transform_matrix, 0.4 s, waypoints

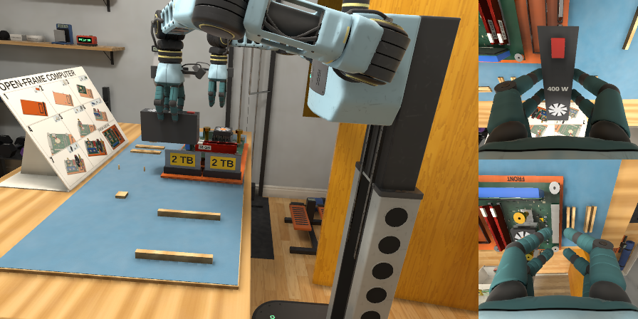R 400 -323 169, 0 0 -100, -2 -100 0, 15, tips 19 -16 131, 19 16 131, -19 15 131, -19 -16 131. L 495 -5 190, 1 0 -100, 2 100 0, 33, tips 19 24 130, 19 -25 130, -19 -25 131, -19 24 130. Base. Camera 291 857 396, 1 -94 -35, -100 -4 6
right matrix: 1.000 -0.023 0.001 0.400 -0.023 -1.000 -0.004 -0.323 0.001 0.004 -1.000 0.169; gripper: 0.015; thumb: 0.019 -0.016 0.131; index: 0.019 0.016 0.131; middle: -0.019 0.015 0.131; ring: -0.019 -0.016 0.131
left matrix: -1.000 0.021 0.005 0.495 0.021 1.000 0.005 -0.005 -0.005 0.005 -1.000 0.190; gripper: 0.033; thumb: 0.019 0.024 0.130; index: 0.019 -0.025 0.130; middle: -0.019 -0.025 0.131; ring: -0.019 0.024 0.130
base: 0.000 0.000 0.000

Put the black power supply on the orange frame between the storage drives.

right matrix: 1.000 -0.023 0.003 0.400 -0.023 -1.000 -0.004 -0.323 0.003 0.004 -1.000 0.170; middle: -0.019 0.016 0.131
left matrix: -1.000 0.030 -0.005 0.415 0.030 1.000 -0.002 -0.075 0.005 -0.003 -1.000 0.181; gripper: 0.019; thumb: 0.019 -0.008 0.114; index: 0.019 0.021 0.102; middle: -0.019 0.022 0.100; ring: -0.019 -0.021 0.102
